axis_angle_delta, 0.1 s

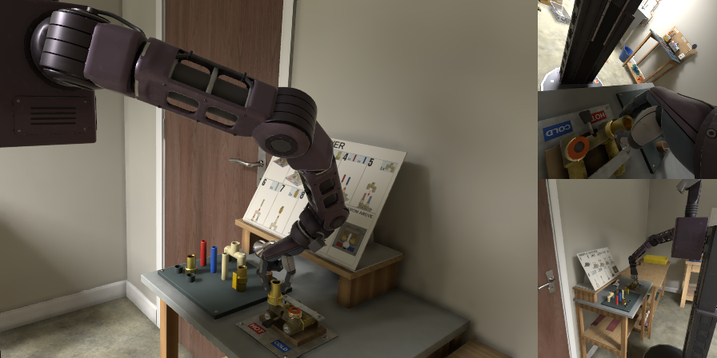R 433 -192 81, 0 0 -100, -59 81 0, 18, tips 13 22 104, 20 52 106, 5 53 105, -8 34 54, -18 33 50. Base. Camera -124 -842 513, 61 76 -23, 79 -62 6

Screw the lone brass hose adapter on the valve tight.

position: 0.1 -0.1 -0.1; rotation: 0.01 0.01 -1.00 6.5; gripper: 0.2; thumb: 0.1 1.2 -0.2; index: -0.1 -0.8 -0.3; middle: -0.1 -0.5 -0.2; ring: 0.0 0.0 -0.2; little: 0.1 0.0 -0.2
base: 0.0 0.0 0.0
